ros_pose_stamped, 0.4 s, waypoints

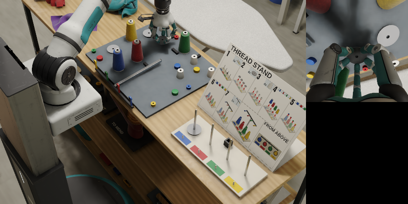R 685 217 894, 0 0 -100, 99 14 0, 42, tips 0 -27 146, 27 -9 146, 17 23 146, -18 25 146, -28 -9 146. Base. Camera -342 -1071 2259, 41 54 -74, 80 -60 0
pose: {position: {x: 0.6850, y: 0.2175, z: 0.8942}, orientation: {x: 0.654, y: 0.756, z: -0.002, w: 0.001}}
gripper: {position: 0.0415}
thumb: {thumb_x: 0.0000, thumb_y: -0.0272, thumb_z: 0.1458}
index: {index_x: 0.0267, index_y: -0.0091, index_z: 0.1461}
middle: {middle_x: 0.0166, middle_y: 0.0234, middle_z: 0.1458}
ring: {ring_x: -0.0176, ring_y: 0.0247, ring_z: 0.1461}
little: {little_x: -0.0276, little_y: -0.0089, little_z: 0.1458}
base: {forward: 0.0000, left: 0.0000, turn_left: 0.000}

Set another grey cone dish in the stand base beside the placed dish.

pose: {position: {x: 0.6450, y: 0.1441, z: 0.9410}, orientation: {x: 0.637, y: 0.771, z: -0.001, w: 0.002}}
gripper: {position: 0.0270}
thumb: {thumb_x: 0.0000, thumb_y: -0.0143, thumb_z: 0.1399}
index: {index_x: 0.0077, index_y: -0.0023, index_z: 0.1362}
middle: {middle_x: 0.0056, middle_y: 0.0082, middle_z: 0.1368}
ring: {ring_x: -0.0055, ring_y: 0.0076, ring_z: 0.1372}
little: {little_x: -0.0085, little_y: -0.0030, little_z: 0.1369}
base: {forward: 0.0000, left: -0.0001, turn_left: 0.000}
